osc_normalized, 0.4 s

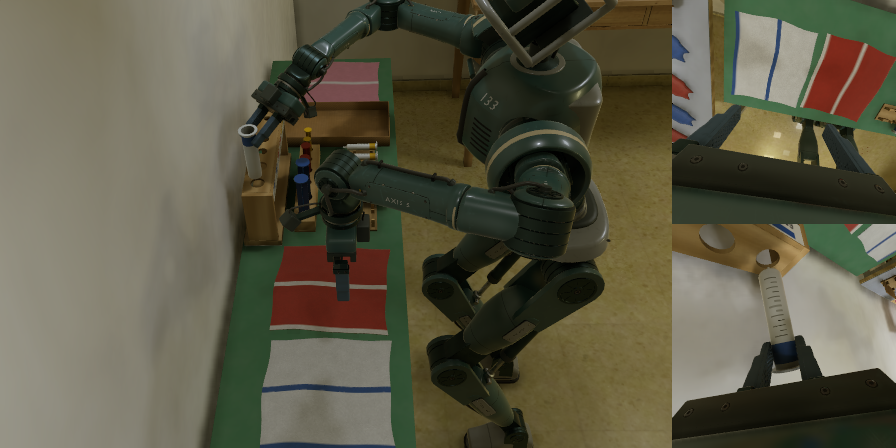R 604 -30 284, 60 63 -50, -72 69 1, 30. L 394 368 301, 0 0 -100, 0 -100 0, 110. Base. Camera 346 1184 1195, 5 -72 -69, -100 -3 -4

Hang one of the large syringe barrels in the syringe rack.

[-0.008, -0.004, -0.052, 0.015, -0.012, 0.000, 0.54, 0.000, 0.000, 0.000, 0.000, 0.000, 0.000, -1.00, 0.000, 0.000, 0.000]
